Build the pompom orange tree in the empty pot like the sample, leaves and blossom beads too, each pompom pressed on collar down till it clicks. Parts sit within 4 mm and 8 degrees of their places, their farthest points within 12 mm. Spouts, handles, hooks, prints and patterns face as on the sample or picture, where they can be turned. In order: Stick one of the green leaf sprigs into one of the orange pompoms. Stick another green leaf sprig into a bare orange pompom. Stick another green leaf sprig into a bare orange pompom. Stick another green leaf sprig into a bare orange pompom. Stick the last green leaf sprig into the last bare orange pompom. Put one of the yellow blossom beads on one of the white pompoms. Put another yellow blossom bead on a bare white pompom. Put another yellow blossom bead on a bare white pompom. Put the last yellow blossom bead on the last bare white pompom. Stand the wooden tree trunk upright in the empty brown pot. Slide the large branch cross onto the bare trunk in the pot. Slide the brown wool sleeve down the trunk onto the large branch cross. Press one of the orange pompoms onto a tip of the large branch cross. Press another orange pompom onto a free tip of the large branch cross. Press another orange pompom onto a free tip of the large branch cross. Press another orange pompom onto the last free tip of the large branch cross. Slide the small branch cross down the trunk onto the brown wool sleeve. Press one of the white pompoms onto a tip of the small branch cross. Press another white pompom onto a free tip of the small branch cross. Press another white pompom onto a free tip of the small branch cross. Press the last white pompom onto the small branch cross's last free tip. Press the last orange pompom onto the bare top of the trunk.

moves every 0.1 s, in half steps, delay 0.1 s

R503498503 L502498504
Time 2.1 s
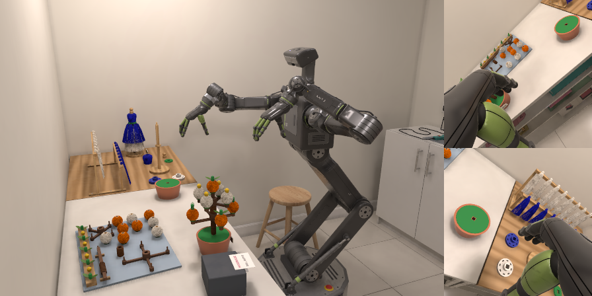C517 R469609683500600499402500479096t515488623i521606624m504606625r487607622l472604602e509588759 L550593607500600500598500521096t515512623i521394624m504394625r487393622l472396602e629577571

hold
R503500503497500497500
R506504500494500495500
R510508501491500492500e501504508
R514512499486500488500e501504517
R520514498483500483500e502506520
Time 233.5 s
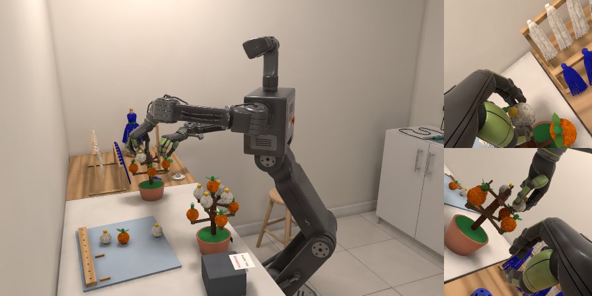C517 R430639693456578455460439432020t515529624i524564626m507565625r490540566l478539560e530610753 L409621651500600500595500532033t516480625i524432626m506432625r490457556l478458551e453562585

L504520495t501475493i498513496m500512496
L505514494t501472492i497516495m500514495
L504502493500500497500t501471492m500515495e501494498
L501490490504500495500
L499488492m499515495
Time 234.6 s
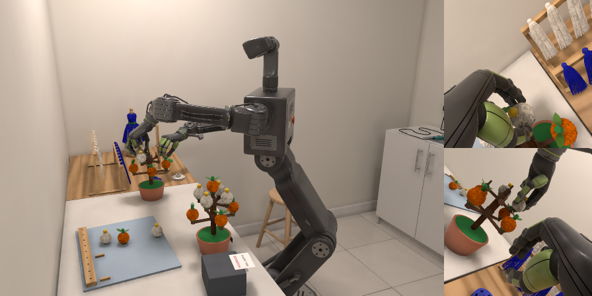C517 R430639693456578455460439432020t515529624i524564626m507565625r490540566l478539560e530610753 L409621650502600502595497532033t515480624i524432625m506432625r490457556l478458551e453561584

L500492497t500503500i499497500m500497500
L501472493t500504500i499495500m500495500
L499448483t500515499i500481499m500482499r500502504l500502504
L496436455500496500500i500482500m500482500r500501503l500501503
L496438425500494500500t500510500r500502507l501502506
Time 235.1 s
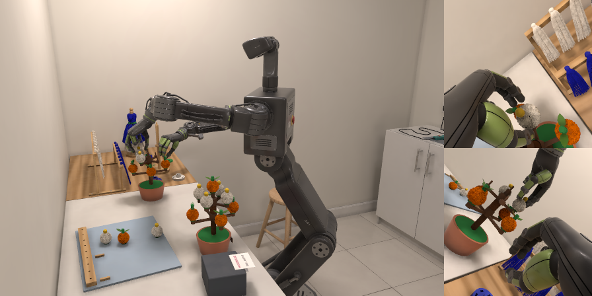C517 R430639693456578455460439432020t515529624i524564626m507565625r490540566l478539560e530610753 L409616649502600502595497532047t515486625i523424626m506424625r490458556l478459552e454559582

L495446407502494501500t500502500r500501504e517474425
L494460400500492500500m500499500l500500503e521480423
L492486398499492502500r500500502l500500502e521498426
L494512400499492502500r500500502e522514424
L495534401500492500500r500500502e524524426
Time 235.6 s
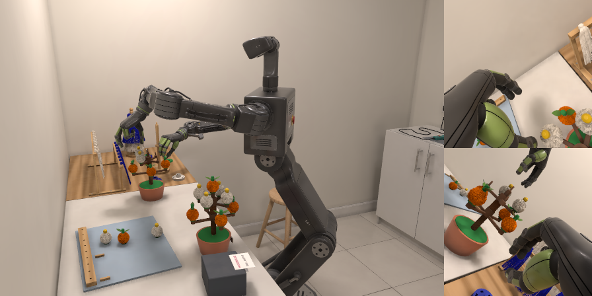C517 R430639693456578455460439432020t515529624i524564626m507565625r490540566l478539560e530610753 L407605623501600502592498539069t515495624i523411625m506411625r490460563l478461558e460555558

L494546405500492500500r500500502l501500501e525526434
L494552405499494502500
L495552407499494502500
L495550407500492500500
L496552410500492500500
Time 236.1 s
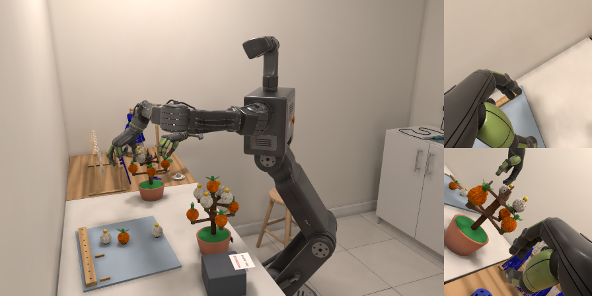C517 R430639693456578455460439432020t515529624i524564626m507565625r490540566l478539560e530610753 L405617600500600502590499544069t515495624i523411625m506411625r490460566l479461559e466561544

L494552408499494502500
L494550408499494502500e534522458
L494550408499492502500e535514462
L496550410499492502500
L499552409499492502500
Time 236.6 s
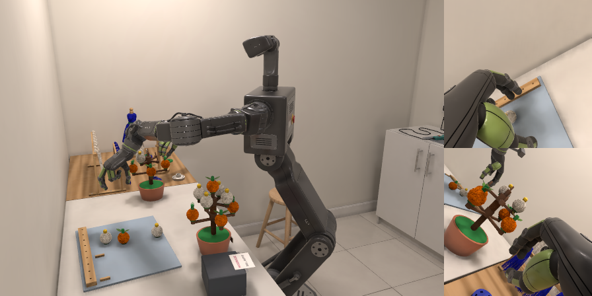C517 R430639693456578455460439432020t515529624i524564626m507565625r490540566l478539560e530609752 L403631575500600502587499550069t515495624i523411625m506411625r490460566l479461559e476567531

L497546408500494503500
L496550410500494500500
L496548412500494500500
L497540426499494502500
L498530443
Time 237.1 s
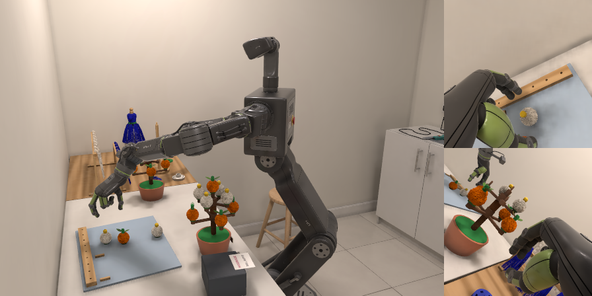C517 R430639693456578455460439432020t515529624i524564626m507565625r490540566l478539560e530610753 L401646551500600503584499555069t515495624i523411625m506411625r490460566l479461559e484573524

L501514472499498502500
hold
hold
hold
hold
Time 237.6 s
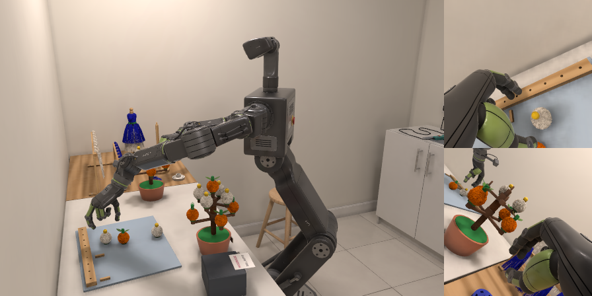C517 R430639693456578455460439432020t515529624i524564626m507565625r490540566l478539560e530610753 L401650543499600502582500557069t515495624i523411625m506411625r490460566l479461559e486574523

hold
L502496504
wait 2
L503496503
hold
L502508501t500494500i500505500m500505500e493496505
